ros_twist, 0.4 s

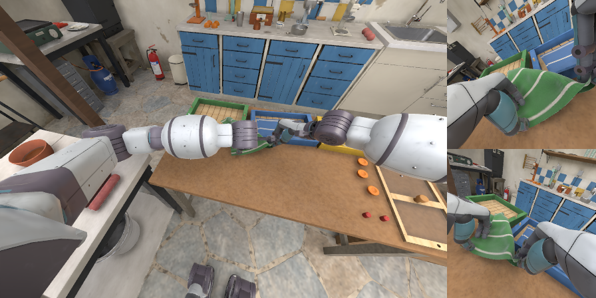R 662 -98 62, -11 26 -96, 92 39 1, 0, tips 20 55 152, 33 63 155, 6 60 154. L 626 64 21, 0 0 -100, -91 -42 0, 30, tips 22 -33 153, 30 -87 155, 6 -80 154. Base. Head 15 54. Camera 201 19 596, 56 15 -81, 26 -97 0

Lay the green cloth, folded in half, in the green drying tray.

right_twist: {linear: {x: 0.000, y: 0.000, z: 0.000}, angular: {x: 0.00, y: 0.00, z: 0.00}}
right_gripper: {position: 0.000}
right_thumb: {thumb_x: 0.000, thumb_y: 0.000, thumb_z: 0.000}
right_index: {index_x: 0.000, index_y: 0.000, index_z: 0.000}
right_middle: {middle_x: 0.000, middle_y: 0.000, middle_z: 0.000}
left_twist: {linear: {x: -0.001, y: 0.000, z: 0.001}, angular: {x: 0.00, y: 0.00, z: 0.00}}
left_gripper: {position: 0.014}
left_thumb: {thumb_x: 0.000, thumb_y: -0.013, thumb_z: 0.000}
left_index: {index_x: 0.000, index_y: 0.014, index_z: 0.000}
left_middle: {middle_x: 0.000, middle_y: 0.016, middle_z: 0.000}
cmd_vel: {linear: {x: 0.000, y: 0.000}, angular: {z: 0.000}}
head: {pan: 0.00, tilt: 0.00}
